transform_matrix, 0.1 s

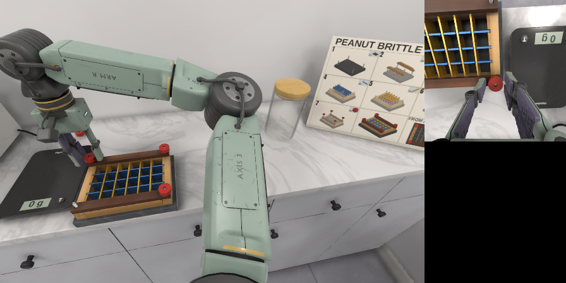R 535 374 83, 0 0 -100, -27 96 0, 34. Base. Head 9 43. Camera 238 12 450, 73 11 -68, 15 -99 0
matrix: -0.962 -0.275 -0.001 0.535 -0.275 0.962 0.000 0.374 0.001 0.001 -1.000 0.083; gripper: 0.034
base: 0.000 0.000 0.000
head: 0.149 0.746

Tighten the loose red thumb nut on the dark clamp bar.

matrix: -0.720 -0.694 -0.001 0.535 -0.694 0.720 0.000 0.374 0.001 0.001 -1.000 0.083
